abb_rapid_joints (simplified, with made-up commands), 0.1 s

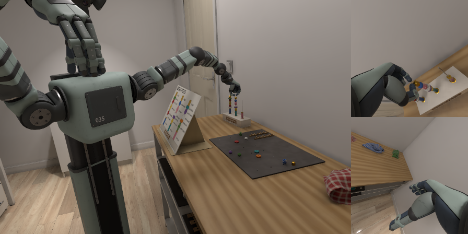R joints 158 27 53 78 75 -31 -44, 516 -220 467, 0 0 -100, 100 0 0, 81, tips 13 -10 103, 18 89 104, 3 90 105, -11 90 102. L joints 141 60 -98 56 -47 -9 30, 138 835 172, 0 0 -100, -26 -97 0, 1, tips 15 -29 90, 15 -49 92, 5 -37 62, -8 -34 55. Torso joints 731. Base. Camera 886 -377 482, -70 65 -28, 70 71 -9
T_ROB_R: MoveAbsJ [158.2,26.8,53.1,77.7,75.0,-31.4,-43.9], v10, fine, tool0;
T_ROB_R: g_MoveTo 80.6;
T_ROB_R: Set_thumb [12.5,-10.3,103.3];
T_ROB_R: Set_index [17.8,89.0,104.3];
T_ROB_R: Set_middle [3.3,89.6,105.3];
T_ROB_R: Set_ring [-10.6,89.9,102.2];
T_ROB_L: MoveAbsJ [141.3,60.3,-98.2,56.1,-46.8,-9.0,29.6], v10, fine, tool0;
T_ROB_L: g_MoveTo 1.4;
T_ROB_L: Set_thumb [14.9,-29.0,90.2];
T_ROB_L: Set_index [15.4,-49.2,91.7];
T_ROB_L: Set_middle [5.4,-36.8,62.0];
T_ROB_L: Set_ring [-8.0,-34.2,54.9];
Set_torso [730.9];
Set_base [0.0,0.0,0.0];

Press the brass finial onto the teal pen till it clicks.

T_ROB_L: MoveAbsJ [141.1,60.3,-97.9,56.0,-46.6,-8.9,29.6], v20, fine, tool0;
T_ROB_L: g_MoveTo 0.0;
T_ROB_L: Set_thumb [14.9,-31.5,88.2];
T_ROB_L: Set_index [15.9,-44.2,89.2];
T_ROB_L: Set_middle [5.4,-37.1,61.5];
T_ROB_L: Set_ring [-8.0,-34.2,55.0];
